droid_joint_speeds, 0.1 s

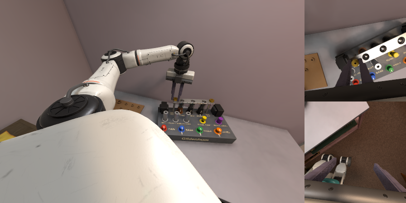R joints 110 63 -78 123 -65 110 -114, 330 -260 1092, 0 0 -100, 0 -100 0, 128. L joints 89 71 -81 94 -90 98 -116, 452 426 970, 0 0 -100, 65 -76 0, 24. Torso joints 359. Base. Head 62 40. Camera 110 75 1338, 36 68 -64, 88 -47 0

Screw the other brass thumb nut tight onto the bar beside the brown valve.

[0.00, 0.00, 0.00, 0.00, 0.00, 0.00, 0.00, 0.00, -0.03, 0.00, 0.03, 0.00, -0.01, 0.01, -0.88, 1.00, 0.000, 0.000, 0.000, 0.00, 0.00, 0.00]
